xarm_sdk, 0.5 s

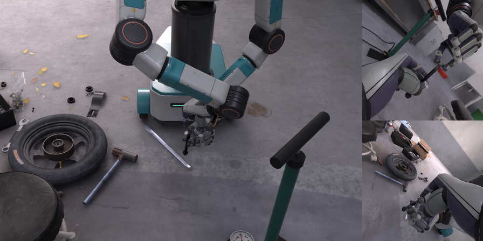R 455 -31 333, -16 -9 -98, -66 -73 17, 1, tips 15 32 122, 16 63 122, 7 33 72, -8 29 65, -17 31 57. L 442 -32 267, 64 -76 -2, -76 -64 -1, 6, tips 15 -37 122, 23 -59 122, 6 -56 122, -8 -29 64, -17 -31 56. Camera 1445 -138 1216, -76 6 -65, 4 100 4
right.set_servo_cartesian([455.1, -30.9, 333.4, 170.1, 3.2, -42.6])
right.set_gripper_position(9)
right.move_thumb(15.0, 31.9, 122.0)
right.move_index(15.7, 63.1, 122.4)
right.move_middle(6.8, 32.7, 71.6)
right.move_ring(-7.9, 29.1, 65.5)
right.move_little(-17.0, 30.6, 57.4)
left.set_servo_cartesian([441.7, -31.7, 266.9, -159.5, -88.7, -70.3])
left.set_gripper_position(53)
left.move_thumb(15.0, -37.0, 121.6)
left.move_index(22.9, -59.5, 121.7)
left.move_middle(5.8, -56.2, 122.4)
left.move_ring(-8.1, -28.5, 64.4)
left.move_little(-16.8, -30.5, 56.5)

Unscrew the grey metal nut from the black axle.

right.set_servo_cartesian([455.9, -29.9, 333.8, 170.0, 3.1, -42.6])
right.set_gripper_position(111)
right.move_thumb(15.0, 24.8, 122.0)
right.move_index(14.7, 70.3, 123.4)
right.move_middle(6.4, 34.3, 82.7)
right.move_ring(-8.8, 30.1, 71.4)
right.move_little(-17.0, 31.5, 65.3)
left.set_servo_cartesian([442.6, -30.8, 267.3, -158.8, -88.7, -71.0])
left.set_gripper_position(0)
left.move_thumb(15.8, -46.8, 117.9)
left.move_index(23.0, -55.9, 120.9)
left.move_middle(6.1, -50.6, 119.7)
left.move_ring(-8.2, -28.8, 63.0)
left.move_little(-15.8, -30.5, 57.8)
